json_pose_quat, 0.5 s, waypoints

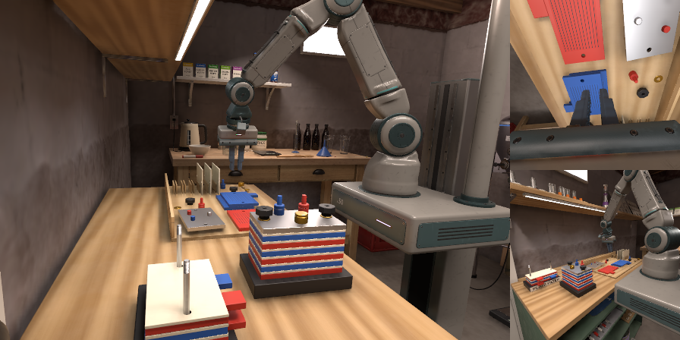R 463 -192 1023, -3 -24 -97, 100 -4 -2, 13. Base. Camera 680 756 1180, -28 -95 -17, -96 27 4
{"arm": {"position": [0.463, -0.192, 1.023], "rotation": [0.077, 0.714, 0.690, -0.097], "gripper": 0.013}, "base": [0.000, 0.000, 0.000]}

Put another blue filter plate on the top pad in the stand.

{"arm": {"position": [0.421, -0.315, 0.944], "rotation": [0.001, 0.703, 0.711, -0.003]}}
